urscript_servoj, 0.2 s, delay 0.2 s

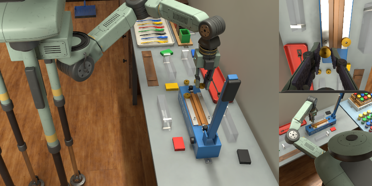R joints -42 112 82 97 67 95 -146, 713 -94 140, 0 0 -100, -100 4 0, 23. Torso joints 584. Base. Camera 354 -1019 921, 9 75 -66, 99 -11 1
servoj([-0.7264, 1.9568, 1.4294, 1.7001, 1.1697, 1.6499, -2.5509])
rq_move(207)
set_torso([0.584])
set_base([0.000, 0.000, 0.0000])

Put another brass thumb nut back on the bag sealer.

servoj([-0.7148, 1.9429, 1.4703, 1.7344, 1.1887, 1.6021, -2.8134])
rq_move(225)
set_torso([0.585])
set_base([0.000, 0.000, 0.0002])
